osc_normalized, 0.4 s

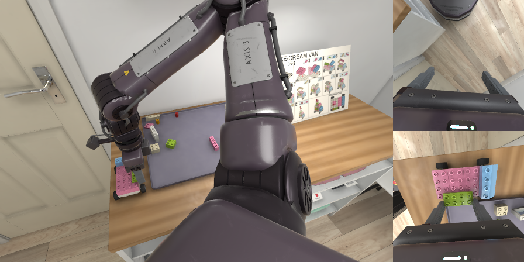R 398 -288 68, 0 0 -100, 70 -72 0, 63. L 504 90 140, 0 0 -100, 0 100 0, 110. Base. Head -63 43. Camera 93 -75 546, 33 -65 -68, -89 -45 0

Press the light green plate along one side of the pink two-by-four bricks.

[0.000, 0.000, 0.000, 0.000, 0.000, 0.000, -0.41, 0.000, 0.000, 0.000, 0.000, 0.000, 0.000, -1.00, 0.000, 0.000, 0.000, 0.000, 0.000]
